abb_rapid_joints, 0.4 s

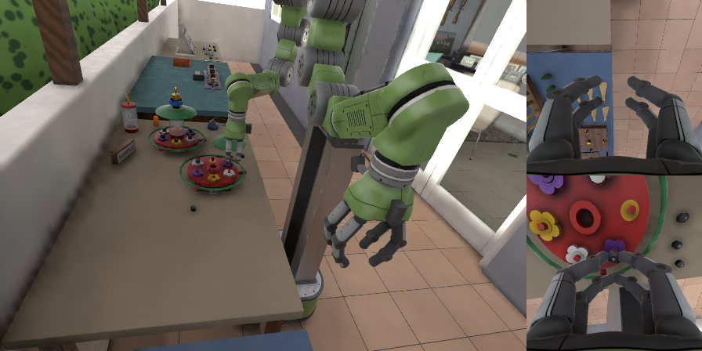R joints -53 -34 54 77 140 119 -69, 264 44 86, 0 0 -100, -14 -99 0, 12, tips 19 -14 146, 18 13 146, -18 6 143, -18 -6 143. L joints 83 1 63 53 71 -160 -15, 133 655 269, 0 0 -100, -100 3 0, 36, tips 18 26 146, 18 -26 146, -18 -26 146, -18 26 146. Torso joints 838. Base. Camera 390 944 611, -22 -81 -54, -97 18 13
T_ROB_R: MoveAbsJ [-52.5,-34.4,53.8,77.2,139.9,118.8,-69.4], vmax, fine, tool0;
T_ROB_R: g_MoveTo 11.5;
T_ROB_R: Set_thumb [18.7,-14.3,146.2];
T_ROB_R: Set_index [18.4,13.2,145.8];
T_ROB_R: Set_middle [-18.4,5.7,143.1];
T_ROB_R: Set_ring [-18.4,-6.0,143.1];
T_ROB_L: MoveAbsJ [83.4,1.2,62.8,53.0,70.5,-160.0,-14.7], vmax, fine, tool0;
T_ROB_L: g_MoveTo 35.7;
T_ROB_L: Set_thumb [18.4,25.7,146.4];
T_ROB_L: Set_index [18.4,-25.9,146.4];
T_ROB_L: Set_middle [-18.4,-26.0,146.4];
T_ROB_L: Set_ring [-18.4,25.9,146.4];
Set_torso [838.1];
Set_base [0.0,0.0,0.0];

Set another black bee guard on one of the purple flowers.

T_ROB_R: MoveAbsJ [-52.5,-33.7,52.1,76.8,141.2,116.5,-68.1], vmax, fine, tool0;
T_ROB_R: g_MoveTo 0.0;
T_ROB_R: Set_thumb [18.7,-3.0,141.8];
T_ROB_R: Set_index [18.4,-2.9,139.3];
T_ROB_R: Set_middle [-18.4,-1.8,138.6];
T_ROB_R: Set_ring [-18.4,2.0,139.7];
T_ROB_L: MoveAbsJ [83.4,1.3,62.7,53.0,70.5,-159.9,-14.7], vmax, fine, tool0;
T_ROB_L: g_MoveTo 36.1;
T_ROB_L: Set_thumb [18.4,25.8,146.4];
T_ROB_L: Set_index [18.4,-25.8,146.6];
T_ROB_L: Set_middle [-18.4,-25.8,146.6];
T_ROB_L: Set_ring [-18.4,25.7,146.5];
